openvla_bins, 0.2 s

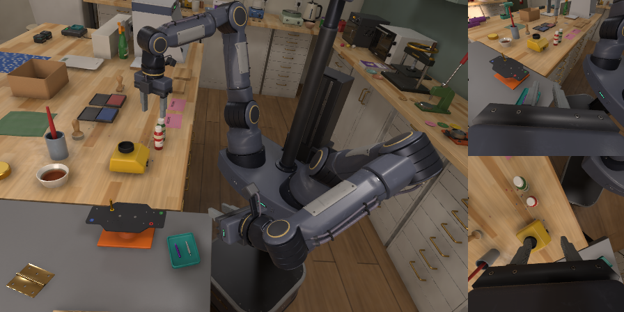R -264 -149 973, -14 80 58, 91 34 -25, 60. L -36 133 717, -57 -12 81, 81 -20 55, 28. Camera 702, 14 -80 -59

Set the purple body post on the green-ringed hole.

128 128 128 128 128 128 138 100 148 140 115 140 125 38
